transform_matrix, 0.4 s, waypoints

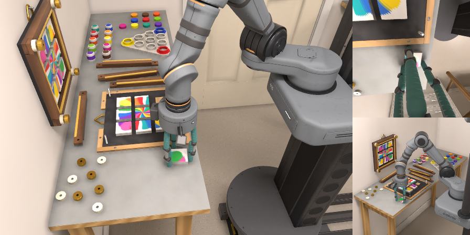R 471 116 16, 0 1 -100, -76 -65 0, 59. Camera 544 667 700, -9 -72 -69, -99 12 0
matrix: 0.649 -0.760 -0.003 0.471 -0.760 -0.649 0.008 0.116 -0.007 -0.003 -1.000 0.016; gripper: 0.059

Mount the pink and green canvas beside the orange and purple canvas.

matrix: 0.650 -0.760 -0.001 0.474 -0.760 -0.650 0.008 0.098 -0.007 -0.004 -1.000 0.061; gripper: 0.051
